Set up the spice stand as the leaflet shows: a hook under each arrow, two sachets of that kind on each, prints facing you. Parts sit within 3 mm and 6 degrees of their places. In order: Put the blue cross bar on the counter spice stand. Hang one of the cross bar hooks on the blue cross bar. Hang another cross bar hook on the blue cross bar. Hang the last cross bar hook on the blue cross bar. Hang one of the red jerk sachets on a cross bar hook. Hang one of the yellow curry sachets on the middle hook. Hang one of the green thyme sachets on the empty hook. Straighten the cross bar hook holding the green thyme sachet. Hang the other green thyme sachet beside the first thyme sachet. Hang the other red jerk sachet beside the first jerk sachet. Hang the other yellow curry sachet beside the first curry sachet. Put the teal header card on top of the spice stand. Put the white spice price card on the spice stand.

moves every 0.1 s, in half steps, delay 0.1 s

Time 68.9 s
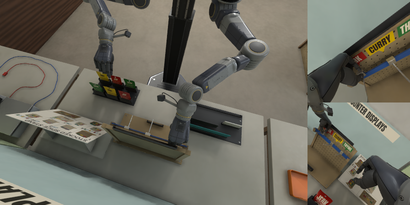C563 R446643363497591458494458410005t515532625i516561625m506544575r490540566l479539560e411606477 L519659284493599485526517595000t516463624i517442625m507455562r490457556l478458551e598606358

L503518504
L504514502
L503508504
hold
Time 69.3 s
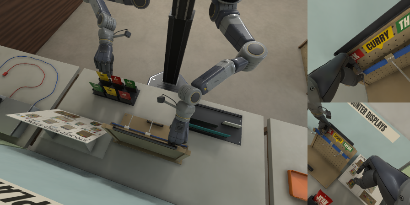C563 R446643362497591458494458409005t515532625i516561625m506544575r490540566l479539560e411606477 L519663285493599485526517595000t516463624i517442625m507455562r490457556l478458551e598608358

hold
hold
R502512501505504496500 L502498501499500497500t501492498i501508498
R500528500508510489500 Lt500501500i500501500
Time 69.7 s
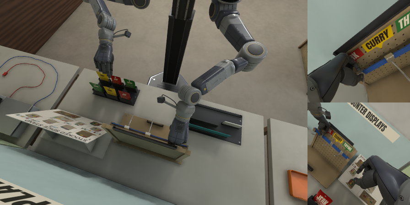C563 R446643362497591458494458410005t515532625i516561625m506544575r490540566l479539560e411606477 L519663285493599485526517595000t516463624i517442625m507455562r490457556l478458551e598609358

R500542500511514483500 L502498501500500500500t500501500i500499500
R500552500514518482500 L502496501t500502500i500497500
R500556500515520481500 L503484504t500502500i500496500
R500556500515520481500 L505468507
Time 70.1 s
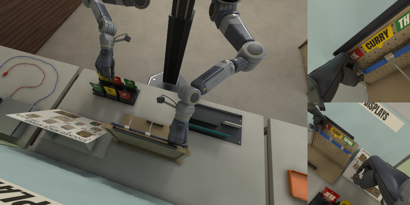C563 R446653362505594467478469408005t515532625i516561625m506544575r490540566l479539560e411615473 L519663285493599485526517595004t516466624i517439626m507455562r490457556l478458551e598608358

R500554500515520481500e501528476 L519466519t500502500m500500502r500501501l500501501e524478501
R499556502515520481500e503526477 L536472535t500502500i499499500m500501506r500501502e545478508
R503560506514516482500e506532485 L560482550499502502500t499502500m500502507r500502506l501502505e571486519
R508562511511512488500e507538495 L574486562496504503500t499502500m500501506r500501504l501501503e589490533
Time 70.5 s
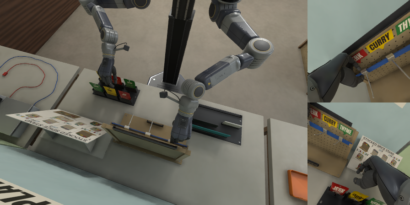C563 R446665362514596476462482409005t515532625i516561625m506544575r490540566l479539560e412620469 L523657289493599484526517595007t516468624i516437626m507456565r490458557l478459552e604604359

R511552513506508494500e508536502 L582484564494508503500i499500500m500499504r500501507l501501505e598492545
R510536515e507526504 L584478560489514503500m499499503l500501504e604494552
R506518510 L586474556486516504500r500501503l500501504e602496568
L586474556486516504500m500500502r500500502e600494580
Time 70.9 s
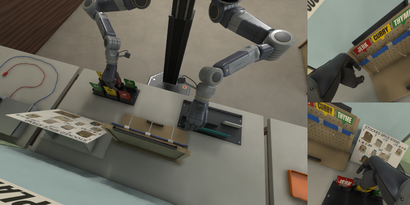C563 R448677365519596479455490411005t515532625i516561625m506544575r490540566l479539560e414627470 L542653303489597478533525591009t515470624i515436626m506456572r490459565l478461558e632602373

L585472554486516504500r500500501
L585474554486516504500m500500502
L582474555486516504500
L577474552488516505500e557468607
